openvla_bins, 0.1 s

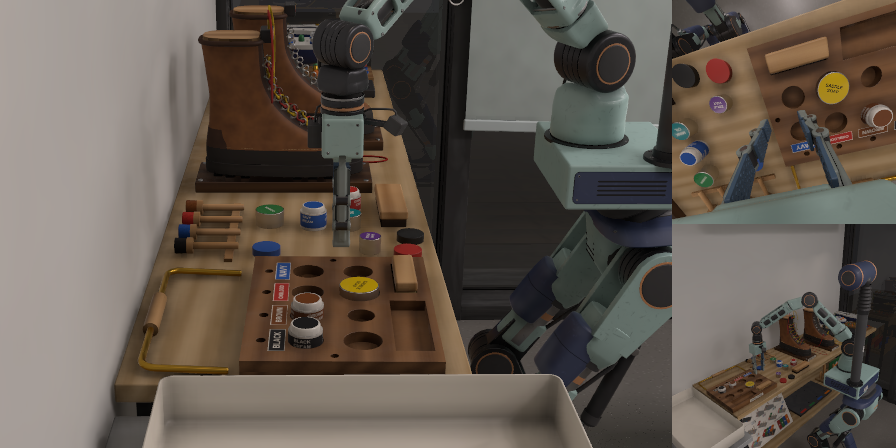R 8 3 1613, -1 93 36, 1 36 -93, 49. Base. Camera 687, 1 -93 -37

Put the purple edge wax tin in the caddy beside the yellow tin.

129 127 130 128 128 128 91 128 128 128
